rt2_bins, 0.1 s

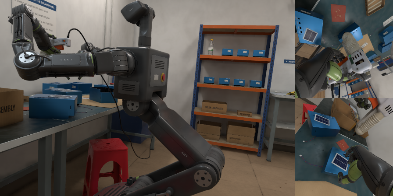R 489 -23 883, -2 -1 -100, 21 98 -2, 39, tips 14 10 115, 15 84 116, 6 44 74, -10 40 66, -22 39 60. L 469 148 1063, 8 -100 -1, 5 0 100, 51, tips 15 -14 124, 21 -81 125, 4 -80 126, -13 -80 121, -27 -88 109. Base. Camera -469 999 965, 41 -90 -12, -90 -42 7

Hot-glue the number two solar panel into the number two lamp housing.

0 131 138 118 128 128 128 151 128 128 128 128 128 128 128 128 128 128 128 128 128 128 128 128 128 128 128 128 128 159 128 128 128 128 128 128 128 128 128 128 128 128 128 128 128 128 128 128
